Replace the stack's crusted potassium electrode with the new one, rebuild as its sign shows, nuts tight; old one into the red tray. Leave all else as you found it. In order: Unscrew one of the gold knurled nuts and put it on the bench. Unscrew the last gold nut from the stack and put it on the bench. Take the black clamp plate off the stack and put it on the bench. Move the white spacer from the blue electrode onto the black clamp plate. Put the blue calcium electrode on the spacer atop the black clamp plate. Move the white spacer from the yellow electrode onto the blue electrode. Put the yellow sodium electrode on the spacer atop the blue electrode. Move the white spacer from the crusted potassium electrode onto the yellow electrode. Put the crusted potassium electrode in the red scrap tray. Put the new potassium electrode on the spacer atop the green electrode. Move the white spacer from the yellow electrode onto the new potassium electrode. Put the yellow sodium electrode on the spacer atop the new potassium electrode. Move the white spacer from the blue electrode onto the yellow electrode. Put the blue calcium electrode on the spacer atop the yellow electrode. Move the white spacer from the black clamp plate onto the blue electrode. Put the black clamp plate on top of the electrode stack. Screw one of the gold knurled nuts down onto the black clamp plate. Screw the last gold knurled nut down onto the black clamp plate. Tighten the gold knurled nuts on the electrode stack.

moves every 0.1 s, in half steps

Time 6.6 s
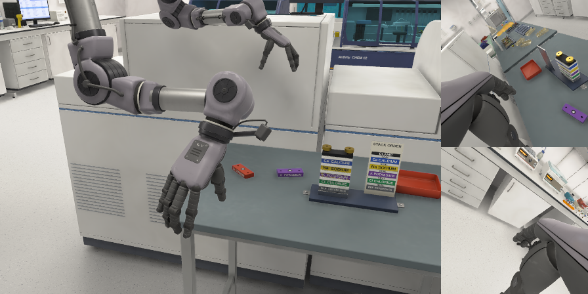C523 R489602406500599512438509422096t515488623i526605624m505606625r484606622l460602603e433553461 L550572599500600500404500530096t515512623i526395624m505394625r484394622l460398603e455529646

R472492481481518501500
R477494484486514500500
R485496489490510500500
R493498493
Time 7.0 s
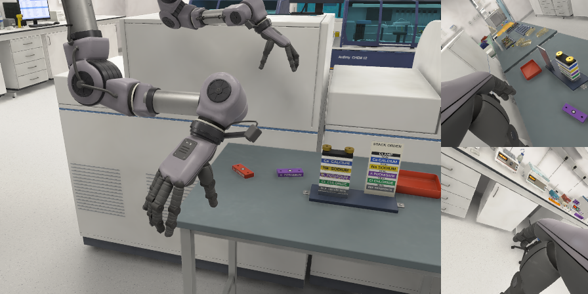C523 R484600403500600501430501429096t515488623i526605624m505606625r484606622l460602603e431553461 L550572599500600500404500530096t515512623i526395624m505394625r484394622l460398603e455529646

R496500498498502501500
R500500500
hold
hold
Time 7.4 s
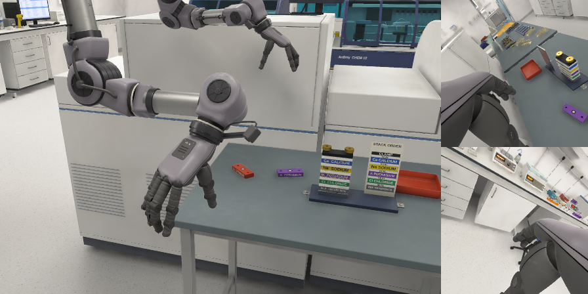C523 R484600402500600500429500430096t515488623i526605624m505606625r484606622l460602603e431553461 L550572599500600500404500530096t515512623i526395624m505394625r484394622l460398603e455529646

hold
B500499503
B500497509
B500494516
B500491523
